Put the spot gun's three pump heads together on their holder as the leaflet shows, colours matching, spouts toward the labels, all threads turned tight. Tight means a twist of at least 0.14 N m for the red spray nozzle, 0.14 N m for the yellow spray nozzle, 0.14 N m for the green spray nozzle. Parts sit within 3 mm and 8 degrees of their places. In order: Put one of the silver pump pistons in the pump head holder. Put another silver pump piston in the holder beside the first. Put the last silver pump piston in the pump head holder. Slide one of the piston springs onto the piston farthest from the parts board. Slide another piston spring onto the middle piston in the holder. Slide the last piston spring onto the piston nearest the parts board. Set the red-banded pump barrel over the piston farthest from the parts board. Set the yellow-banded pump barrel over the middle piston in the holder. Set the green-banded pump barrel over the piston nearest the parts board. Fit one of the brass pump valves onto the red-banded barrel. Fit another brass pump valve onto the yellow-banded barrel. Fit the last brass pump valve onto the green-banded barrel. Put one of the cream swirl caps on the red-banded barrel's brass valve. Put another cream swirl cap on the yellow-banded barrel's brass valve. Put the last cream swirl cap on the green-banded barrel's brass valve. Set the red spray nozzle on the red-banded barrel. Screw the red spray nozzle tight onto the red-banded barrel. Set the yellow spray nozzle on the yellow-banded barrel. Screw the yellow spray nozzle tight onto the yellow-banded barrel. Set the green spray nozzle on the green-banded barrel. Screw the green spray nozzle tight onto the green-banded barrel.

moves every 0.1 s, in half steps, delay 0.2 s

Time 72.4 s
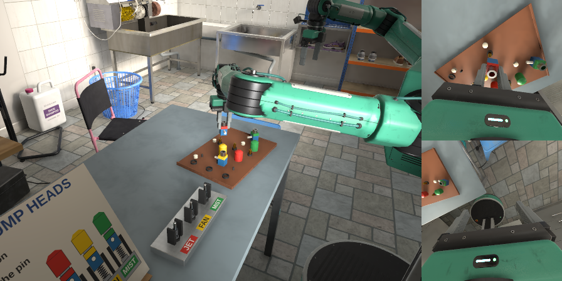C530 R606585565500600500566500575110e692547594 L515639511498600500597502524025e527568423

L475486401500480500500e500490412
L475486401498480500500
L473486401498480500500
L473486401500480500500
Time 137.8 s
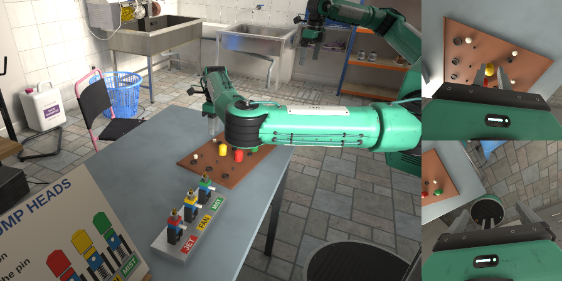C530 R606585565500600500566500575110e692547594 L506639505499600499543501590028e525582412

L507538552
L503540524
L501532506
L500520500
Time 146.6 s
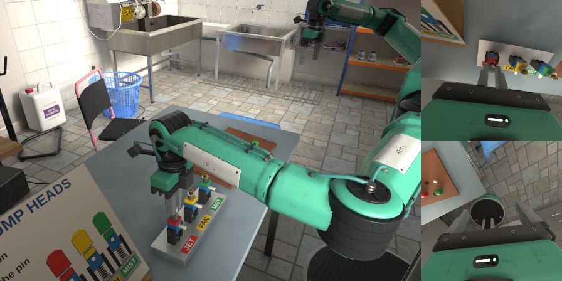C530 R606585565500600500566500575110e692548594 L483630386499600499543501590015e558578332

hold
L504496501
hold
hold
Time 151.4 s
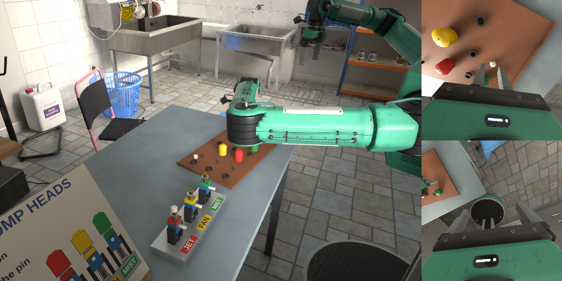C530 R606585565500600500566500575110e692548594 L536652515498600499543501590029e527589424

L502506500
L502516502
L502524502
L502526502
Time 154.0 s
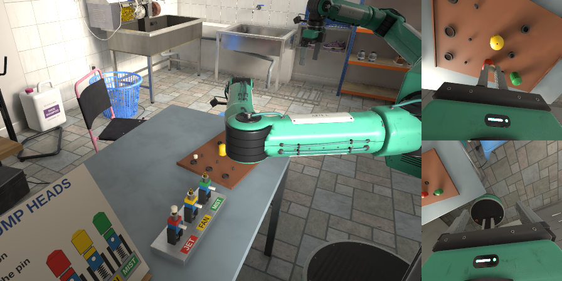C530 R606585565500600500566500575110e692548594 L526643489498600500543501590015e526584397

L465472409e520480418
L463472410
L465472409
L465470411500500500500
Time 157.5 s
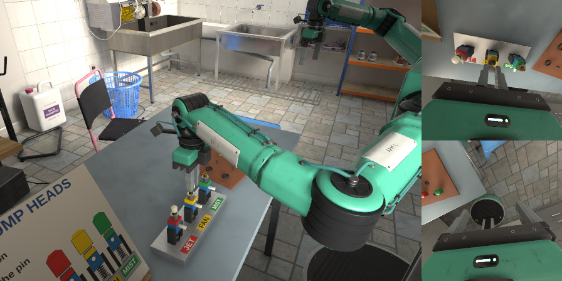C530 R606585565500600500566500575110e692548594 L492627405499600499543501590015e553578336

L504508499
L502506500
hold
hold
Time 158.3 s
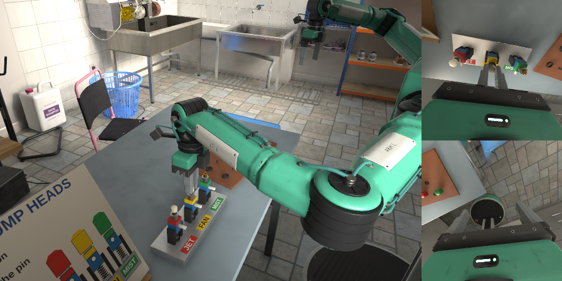C530 R606585565500600500566500575110e692548594 L492630405499600499543501590015e553579337

hold
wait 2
L502480502
L503464505500498500500
L504456528500488500500
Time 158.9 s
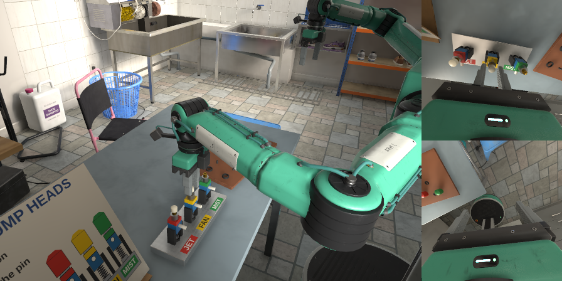C530 R606585565500600500566500575110e692548594 L492630405499600499543501590026e553579337

L501460555500476500500e465492538
Re500496500 L500486580498468500500e456492552
L501514596498462500503e450498563
L500526598500458500500e451504569
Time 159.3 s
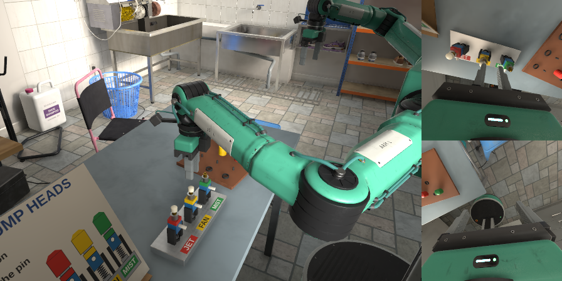C530 R606585565500600500566500575110e692548594 L491622414499600499531501595026e550578341

L500526600500458500500e452504573
L502526600500458500500e457506576
L502528600500458500500e459506578
L502526598500458502500
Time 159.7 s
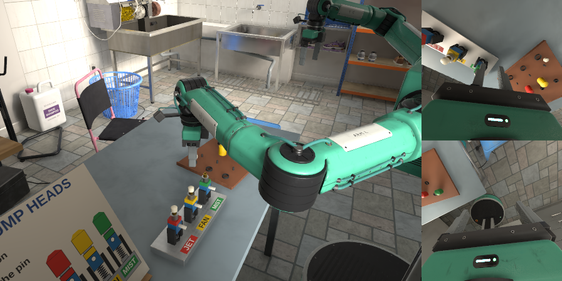C530 R606585565500600500566499575110e692547594 L491629439500600498495502600029e537578360

L502526600500458502500
L500526600502460502500
L500526598502460500500
L500526600500458500500
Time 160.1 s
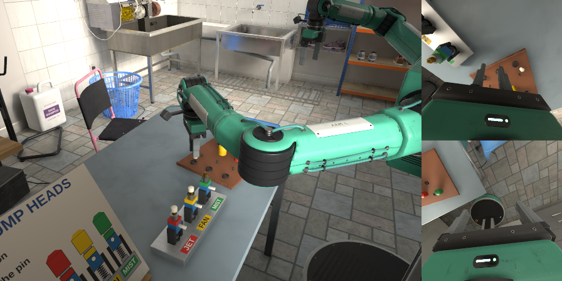C530 R606585565500600500566499575110e692547594 L490634458499600498468501595029e531579373

L502526598500458502500
L502528589500460502500e490510588
L501532575500466502500
L500536549500480502500
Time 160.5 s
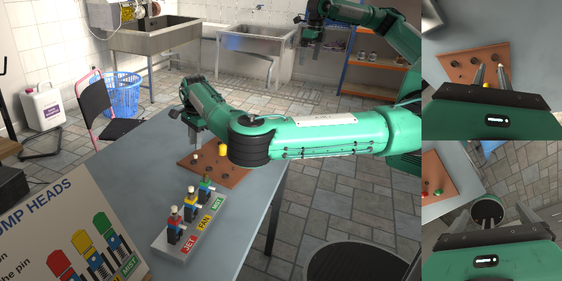C530 R606585565500600500566500575110e692547594 L490641480500600499439501580029e526583393

L501540522
L501532506
L502520500502500500500
hold
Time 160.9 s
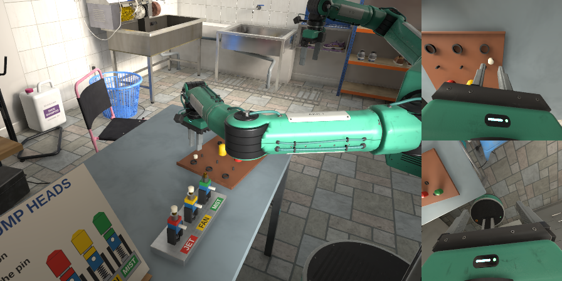C530 R606585565500600500566500575110e692547594 L489650490499600498430500571029e526587406

hold
L502498500
hold
hold
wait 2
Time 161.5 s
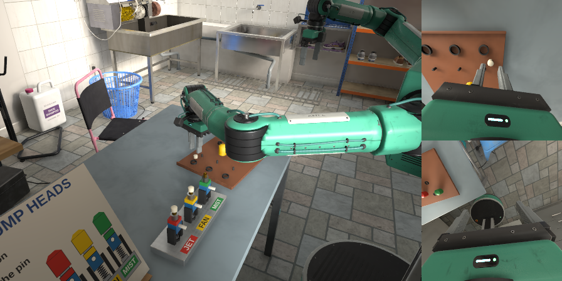C530 R606585565500600500566500575110e692547594 L489652490499600499430500571029e526588405

L502496498
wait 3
L502506498
L501516494
L501524494
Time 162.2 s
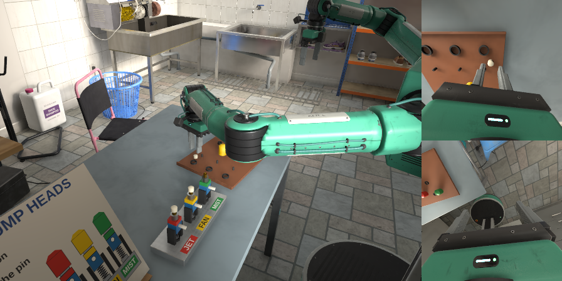C530 R606585565500600500566500575110e692547594 L489651489499600499430500571029e526587405

L503526495
L504520497
L502512500
hold
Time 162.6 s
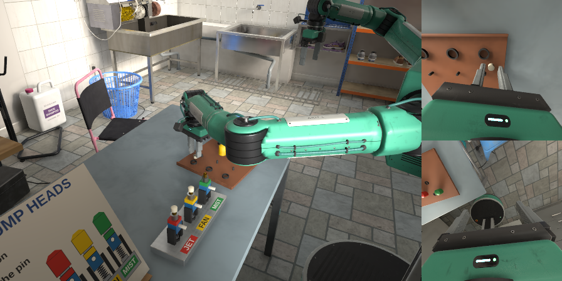C530 R606585565500600500566500575110e692547594 L489657488500600499430500571029e526590405

hold
L502498498500500502483
hold
L502498500
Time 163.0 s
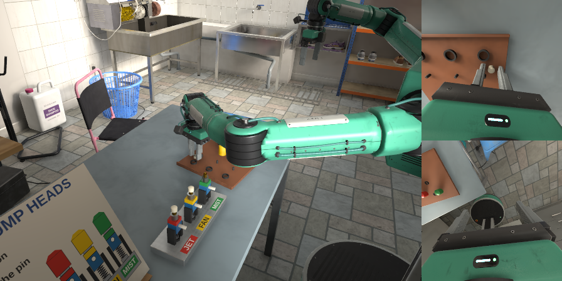C530 R606585565500600500566500575110e692547594 L489658489499600499430500571029e526591405

hold
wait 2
L502484498
L503466493500502500500
L506450472500510500500e499474474
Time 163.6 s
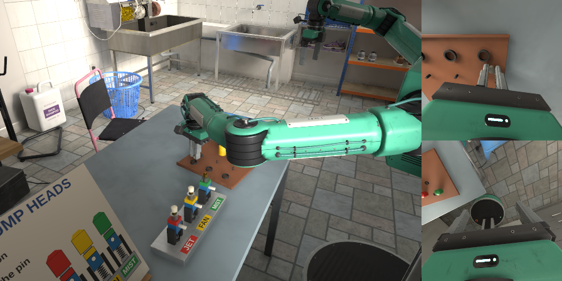C530 R606585565500600500566500575110e692547594 L489658488499600499430500571015e526591405

L510440449500520500500e500468451
L514442428500526500500
L516450417500532498500
L515454413500534498500
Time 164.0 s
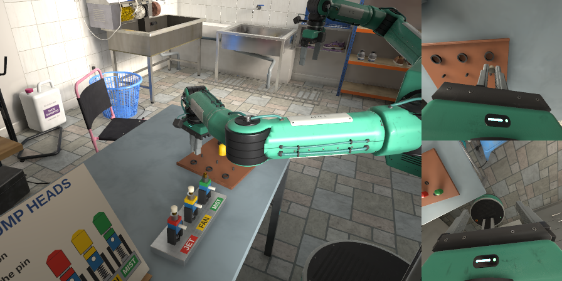C530 R606585565500600500566500575110e692547594 L490649483498600499436499577015e526585397

L517454413498534500500
L517454413498534500500
L517454413500534498500
L517454413500534498500
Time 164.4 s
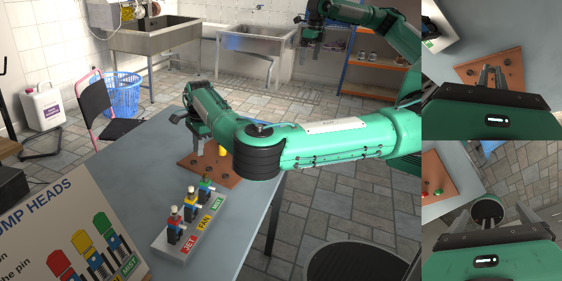C530 R606585565500600500566500575110e692547594 L494639464498600499457500590015e529582379

L515454413500534500500
L515452413500534500500
L515454415498532498500
L514462421498532500500
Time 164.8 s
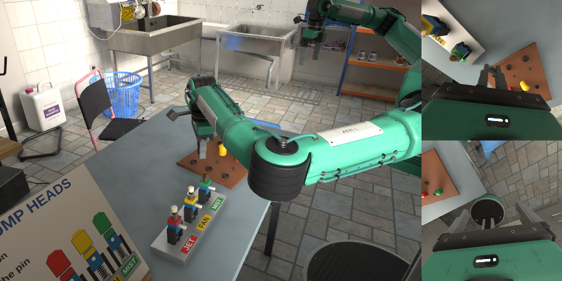C530 R606585565500600500566500575110e692547594 L497629445498600500482500598015e536579361

L513476434500530500500
L511502455500518500500
L506524478
L503526493
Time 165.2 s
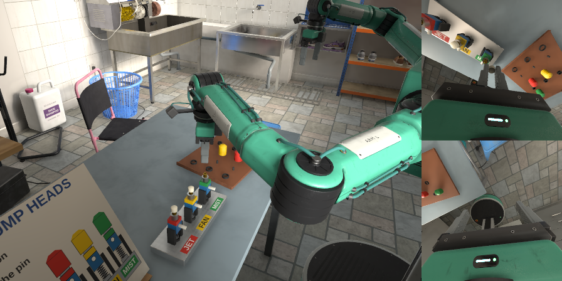C530 R606585565500600500566500575110e692547594 L500621426499600500508501600015e546578346

L502516498
L504506499500500500500
hold
hold
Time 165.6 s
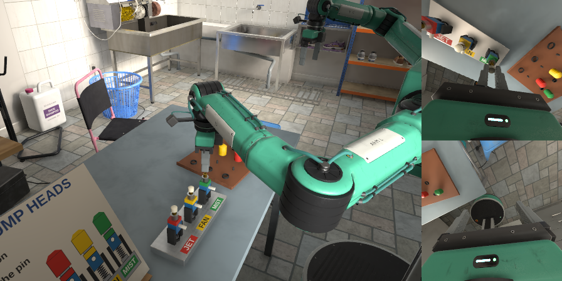C530 R606585565500600500566500575110e692547594 L500626424499600499509501600015e546578345

hold
hold
hold
hold
L502498502
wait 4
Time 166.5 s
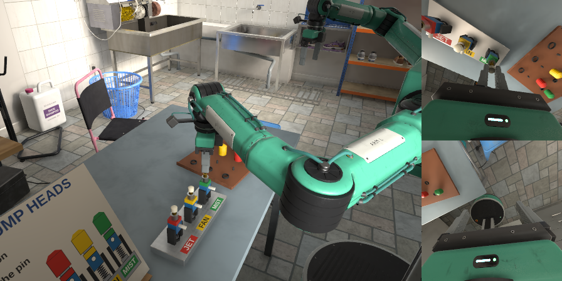C530 R606585565500600500566500575110e692547594 L500627425499600499509501600015e546578345

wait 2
L502502502
L500508502
L500510502
L502508502
L504506499
L504506499
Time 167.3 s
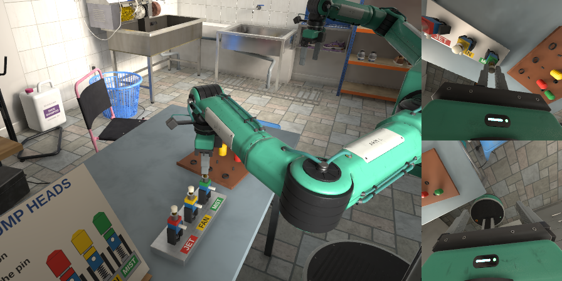C530 R606585565500600500566500575110e692547594 L500629425499600499509501600015e546579345

hold
hold
hold
L502498500500500500511
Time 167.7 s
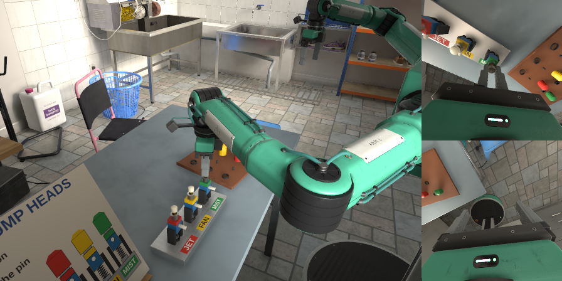C530 R606585565500600500566500575110e692547594 L500630425499600499509501600015e546579345

hold
hold
hold
hold
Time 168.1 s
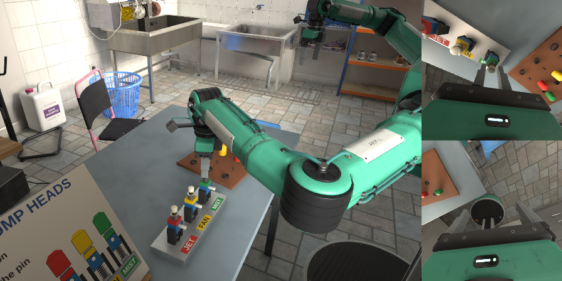C530 R606585565500600500566500575110e692547594 L500630425499600499509501600026e546579345

hold
L502482502
L505466503
Re498502500 L512450520500504500500e487486517
L523446540500506500500
L534470564500510500500
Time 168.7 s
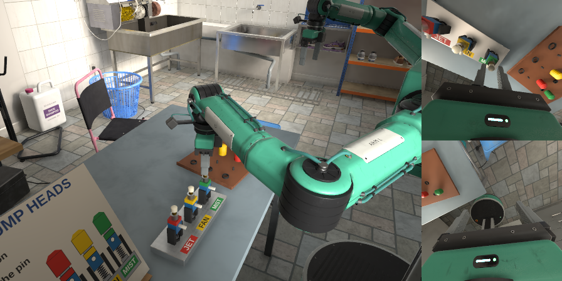C530 R606585565500600500566500575110e692547594 L500627425499600499509501600026e546579345

L543506579498514500517
L545522587498514500500
L545526587500514500500
L546524586502514500500
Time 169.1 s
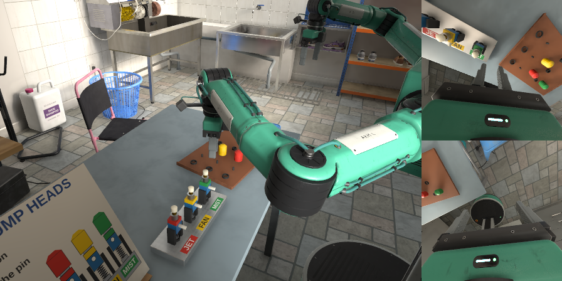C530 R606585565500600500566500575110e692547594 L507621438499600499516501599032e540577353

L549524588502514500500e466504572
L547522588500514500500e467502578
L545522587500514500500e472506579
L544524585500514500500e475512579
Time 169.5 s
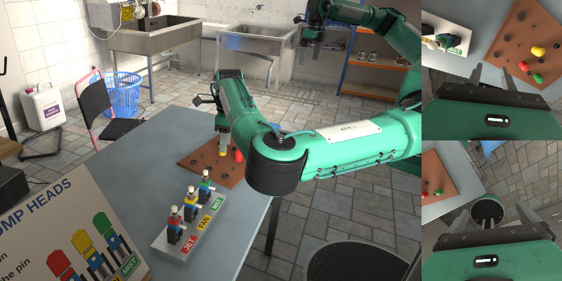C530 R606585565500600500566499575110e692547594 L516627458499600499527501596043e533578368

L544526583500514500500e479512584
L540528575502514500500e484510579
L533530563502512502500
L522534538
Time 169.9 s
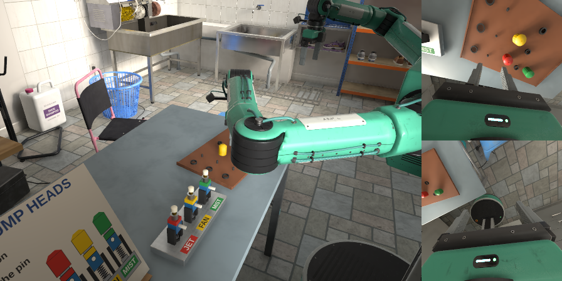C530 R606585565500600500566500575110e692547594 L525633477499600498537502593043e527580386

L512538518
L505530505
L502520502
L502508500
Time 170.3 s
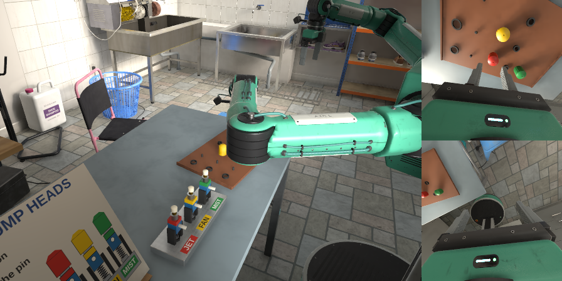C530 R606585565500600500566500575110e692548593 L530641487498600499542501591043e526583395

hold
hold
hold
hold
L500498498
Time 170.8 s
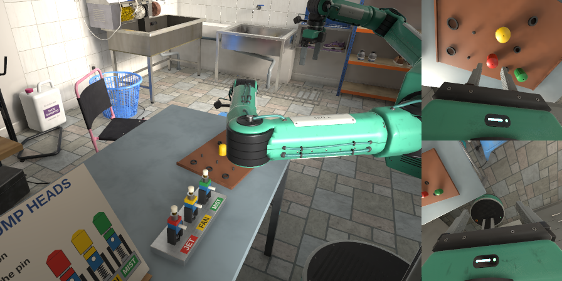C530 R606585565500600500566500575110e692548593 L530644487498600500542501591043e526584396

hold
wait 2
L502514502
L501530504
L500542502
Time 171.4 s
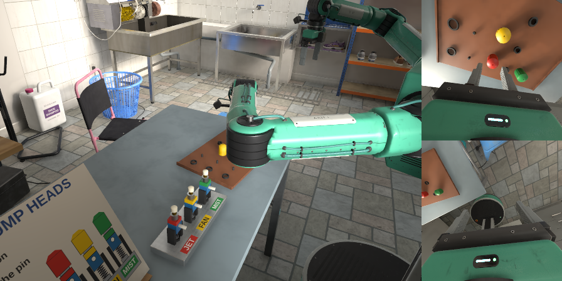C530 R606585565500600500566500575110e692548593 L530644487498600500542501591043e526584395

L502544500
L502534500
L502518500
L502508500
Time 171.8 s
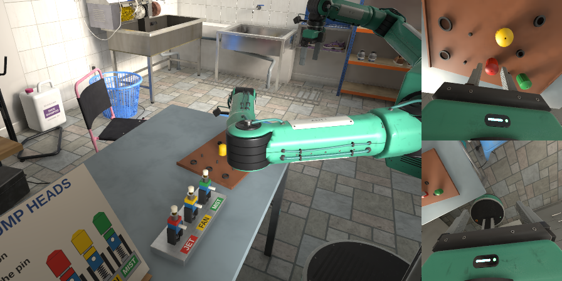C530 R606585565500600500566500575110e692548593 L530653488498600499542501591043e526588396

hold
hold
L502498498500500500483
hold
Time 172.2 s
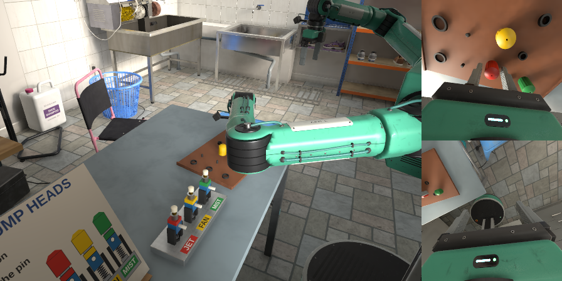C530 R606585565500600500566500575110e692548593 L530656488498600499542501591043e526590397

hold
hold
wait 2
L502482498
L498462492
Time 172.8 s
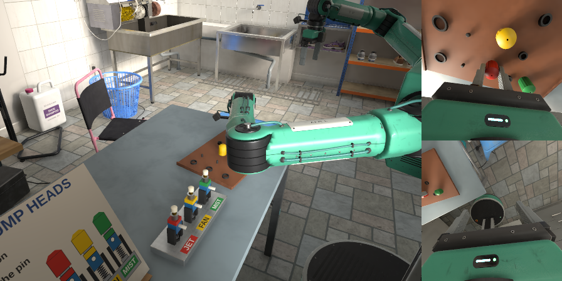C530 R606585565500600500566500575110e692548593 L530656487498600499542501591029e526590396

L485448468
L473442440e506468442
L465446421
L460454414
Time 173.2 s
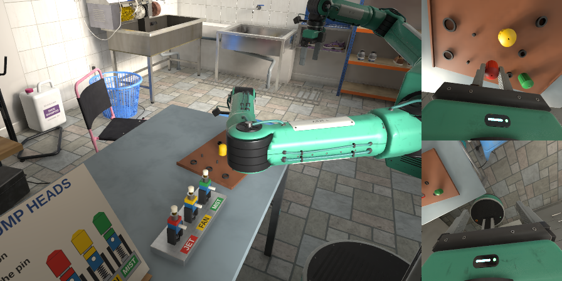C530 R606585566500600500566500575110e692548593 L528649485498600499542501591029e526587393

L457458411
L457456413
L459456412
L459456412
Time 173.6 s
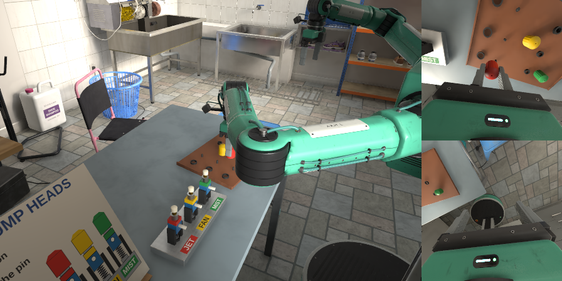C530 R606585565500600500566500575110e692548593 L519638466498600500542501591029e530582374

L459456412
L459456412
L459456412
L459456412500502500500
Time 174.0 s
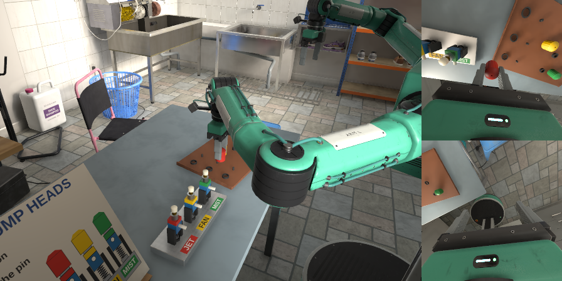C530 R606585565500600500566500575110e692548594 L510629446499600499542501591029e537579358

L459456412
L459456412
L459456412
L459456412
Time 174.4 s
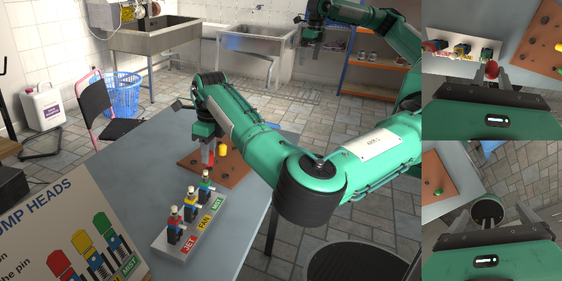C530 R606585565500600500566500575110e692548594 L501620426499600500543500590029e545578346

L459454412498500502500
L460456414
L459468412
L460486414
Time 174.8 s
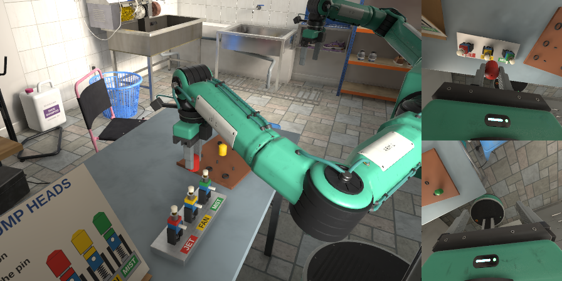C530 R606585565500600500566500575110e692548594 L491610406499600499543501590029e551578339

L470524435
L482558461
L494564483
L501552496
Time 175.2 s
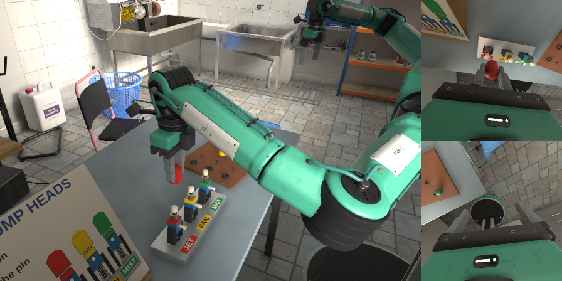C530 R606585565500600500566500575110e692548594 L483609388499600499543501590029e554578335

L502534502
L502520502
L504508499
hold
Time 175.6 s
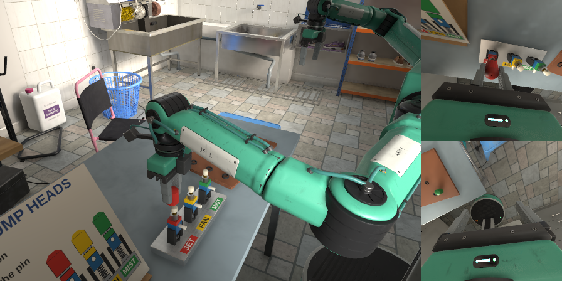C530 R606585565500600500566500575110e692548594 L482621386499600498543502590029e556578334

hold
hold
L502498502
hold
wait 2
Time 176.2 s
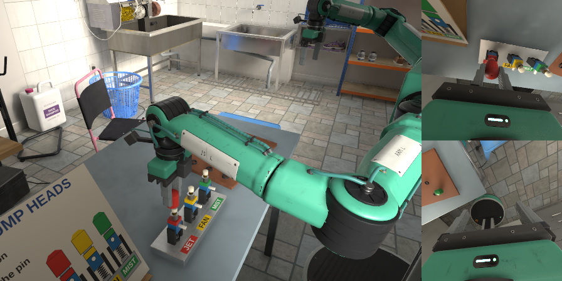C530 R606585565500600500566500575110e692548594 L482623386499600499543502590029e557578333

hold
hold
hold
L504496501
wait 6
L506502499
L507510496
L505520497
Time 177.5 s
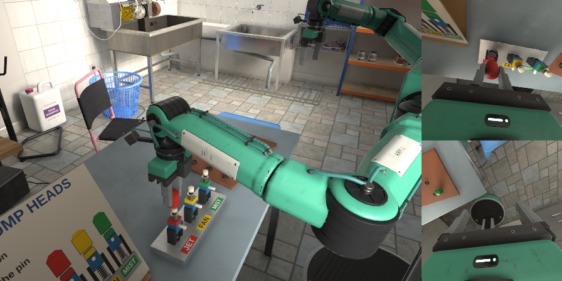C530 R606585565500600500566500575110e692548594 L482623386499600499543502590029e557578333

L504524499
L502522500
L502514500
L504506501
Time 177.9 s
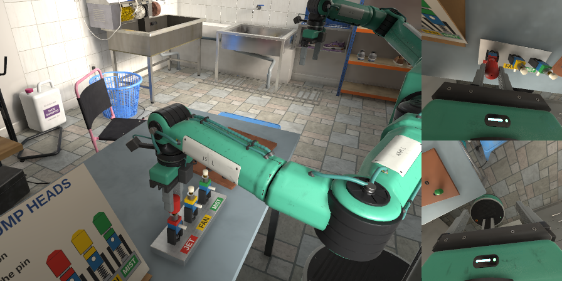C530 R606585565500600500566500575110e692548594 L482627386499600498543502590029e558578332

hold
hold
L502496500
hold
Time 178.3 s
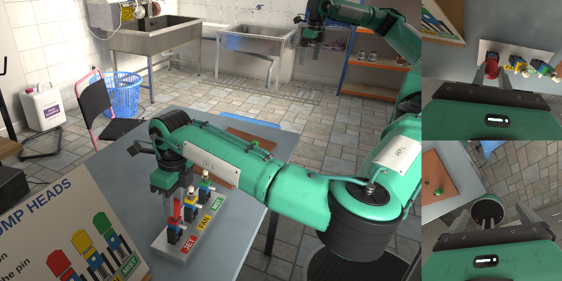C530 R606585565500600500566500575110e692548594 L483629386499600498543502590029e558578332

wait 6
L502498502
L502500502
hold
L502500500
L502500500
hold
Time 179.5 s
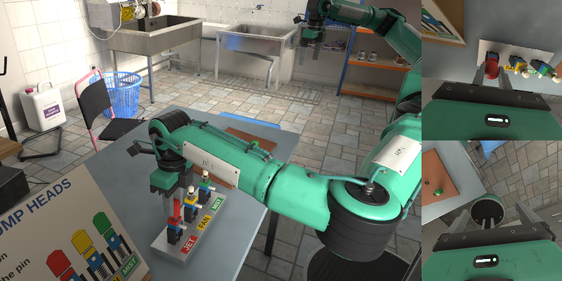C530 R606585565500600500566500575110e692548594 L482630386499600498543502590029e558578332

L502502500
hold
L502502500
L502500502
L504500501
L504500499
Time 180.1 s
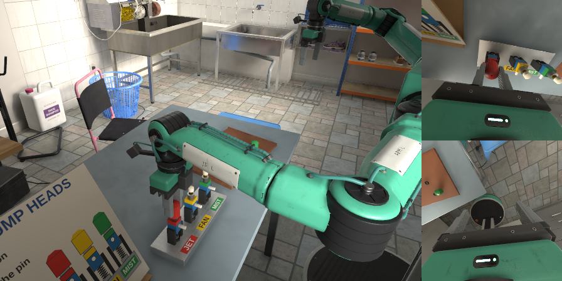C530 R606585565500600500566500575110e692548594 L482631386499600498543502590029e558578332

hold
hold
L504500499500542500504
L504500501500584500500
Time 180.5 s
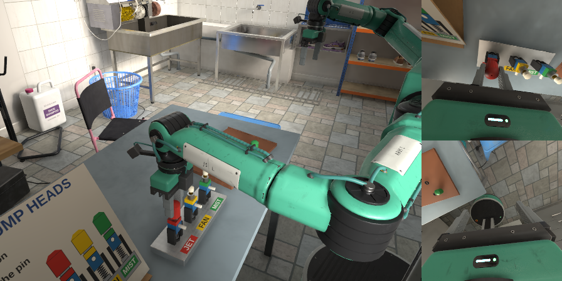C530 R606585565500600500566500575110e692548594 L482631386499600499543502590029e558578332

L504500499500598500500
L504502499500600500500
L504502499500600500500
L504500499498602500500
